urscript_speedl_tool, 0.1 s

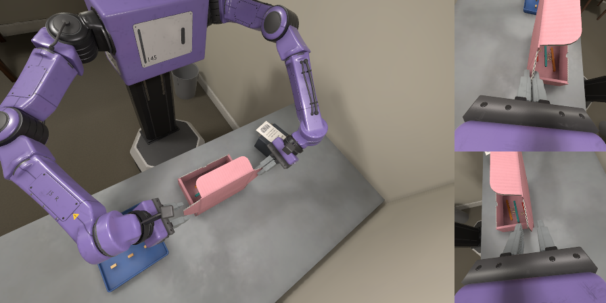R -33 594 122, 59 71 37, 53 0 -85, 30. L 217 622 281, -60 71 -37, -53 0 85, 6. Base. Camera 777, 14 87 48, 99 -16 0

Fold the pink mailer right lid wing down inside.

speedl(in_tool([-0.007, 0.002, 0.117, 0.00, 0.00, 0.00]), a=5) # right
rq_move(173) # right
speedl(in_tool([0.000, 0.000, 0.000, 0.00, 0.00, 0.00]), a=5) # left
rq_move(255) # left
set_base([0.000, 0.000, 0.00])
